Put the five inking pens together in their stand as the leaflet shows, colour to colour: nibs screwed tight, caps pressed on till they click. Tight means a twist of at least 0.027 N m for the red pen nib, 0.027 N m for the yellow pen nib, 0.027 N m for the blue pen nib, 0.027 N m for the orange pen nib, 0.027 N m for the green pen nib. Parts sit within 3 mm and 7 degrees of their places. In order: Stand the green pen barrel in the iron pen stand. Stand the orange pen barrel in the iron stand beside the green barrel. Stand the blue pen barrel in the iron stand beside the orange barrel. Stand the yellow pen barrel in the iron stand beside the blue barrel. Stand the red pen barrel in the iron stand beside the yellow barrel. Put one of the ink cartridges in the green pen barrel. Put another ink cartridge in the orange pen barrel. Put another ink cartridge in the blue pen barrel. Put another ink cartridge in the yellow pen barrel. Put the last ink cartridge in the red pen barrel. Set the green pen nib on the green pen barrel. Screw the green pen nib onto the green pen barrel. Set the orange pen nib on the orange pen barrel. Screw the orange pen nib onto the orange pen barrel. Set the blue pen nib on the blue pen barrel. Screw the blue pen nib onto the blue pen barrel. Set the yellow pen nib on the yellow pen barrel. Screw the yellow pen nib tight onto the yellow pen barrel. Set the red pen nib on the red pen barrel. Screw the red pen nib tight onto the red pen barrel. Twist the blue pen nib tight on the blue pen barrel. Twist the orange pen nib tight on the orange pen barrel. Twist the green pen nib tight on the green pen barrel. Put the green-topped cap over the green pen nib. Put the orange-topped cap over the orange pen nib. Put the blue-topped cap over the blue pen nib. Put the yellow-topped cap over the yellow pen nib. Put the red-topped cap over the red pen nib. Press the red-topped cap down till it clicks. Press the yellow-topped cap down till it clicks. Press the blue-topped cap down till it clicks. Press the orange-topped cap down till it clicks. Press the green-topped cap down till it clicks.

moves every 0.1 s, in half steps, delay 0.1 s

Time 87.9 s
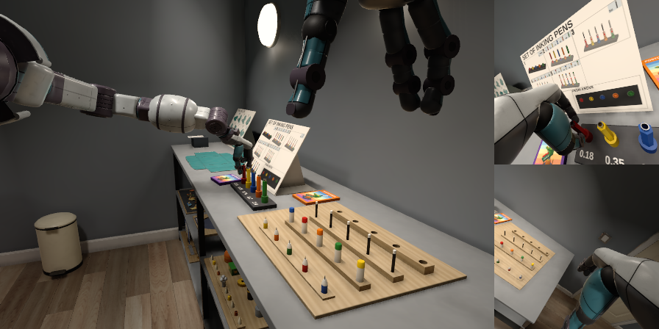C514 R529503326500600500593500537119t521486652i530630654m506630655e439451221 L495585574504600503436504424012t521465653i523419655m508446593e362510544

L500458500
L500444500
L505444491
L511454475
L525470447
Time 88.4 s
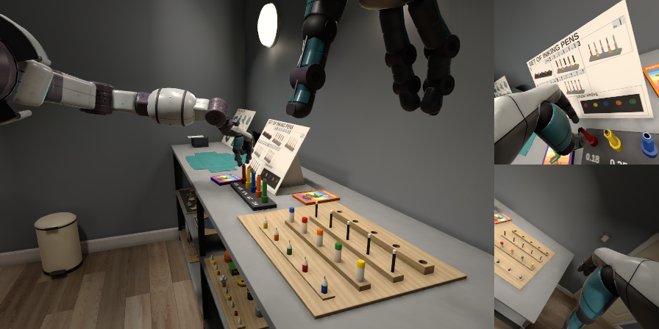C514 R528503326500600500593500537119t521486652i530630654m506630655e439451221 L496574573504600503436505424012t521465653i523419655m508446593e361507544

L539482423e534502499
L548490400e549506497
L551494394e555512495
L551496392e560518492
L551498394502502500500e566522489
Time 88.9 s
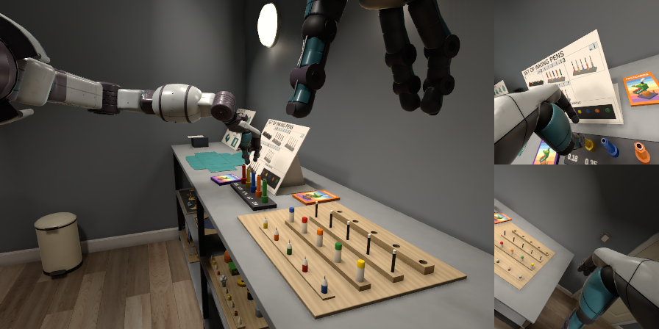C514 R529503326499600500593501537119t521486652i530630654m506630655e439451221 L506570551504600503436505424012t521465653i523419655m508446593e372509544

L551498394e568518487
L551504394e573518484
L551500394e575518480
L551500394e578518476
L551504392e582520473
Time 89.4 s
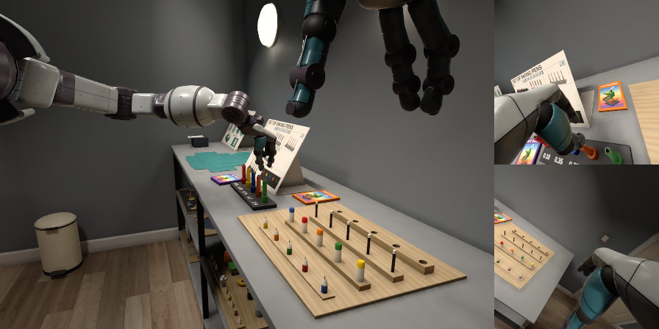C514 R529503327500600500593500537119t521486652i530630654m506630655e439451221 L518570525504600504435505424012t521465653i523419655m508446593e390514539

L551502392e583520469
L551500392e583520465
L551502394500502500500e584518461
L551504394e585518457
L551504394e585516453
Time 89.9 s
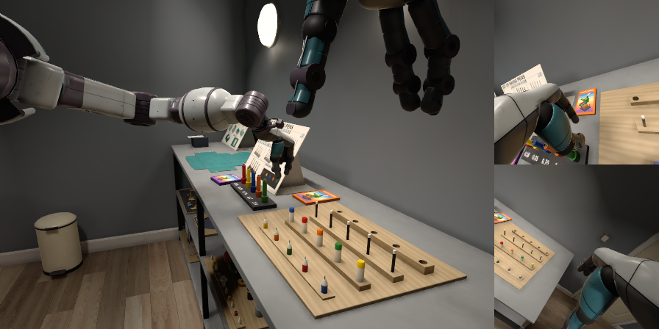C514 R528503326500600500593500537119t521486652i530630654m506630655e439451221 L531570498504600504435505425012t521465653i523419655m508446593e411519530

L551504392e586516447
L551504394e584514443
L551502394e583512439
L551504394502502500500e581512436
L551504392e580512432
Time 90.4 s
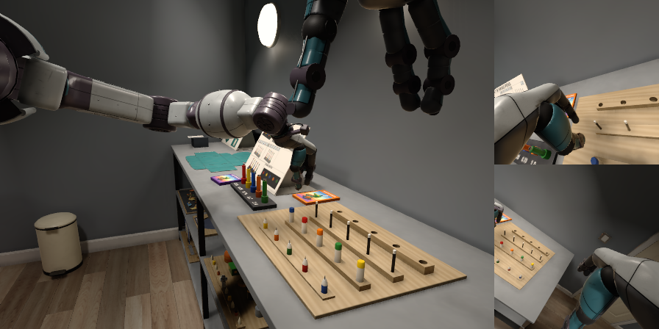C514 R529503326500600500593500537119t521486652i530630654m506630655e439451221 L544571471504600504434505425012t521465653i523419655m508446593e432522516

L551506392e576510428
L551504392500500498500e573506423
L549506394e570506419
L549506394e568506416
L549506394e566504412
